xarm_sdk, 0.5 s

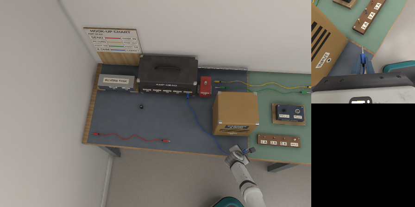R 426 -319 62, 2 -52 -85, -99 11 -8, 14. Base. Camera 423 121 1609, 33 -14 -93, -59 -80 -10
arm.set_servo_cartesian([426.1, -319.1, 61.6, -174.4, -30.9, -99.0])
arm.set_gripper_position(105)
base.move(0.0, 0.0, 0.0)

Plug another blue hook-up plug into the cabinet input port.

arm.set_servo_cartesian([441.6, -291.3, 61.6, -158.1, -30.0, -74.7])
arm.set_gripper_position(0)
base.move(-0.2, 0.0, 0.0)
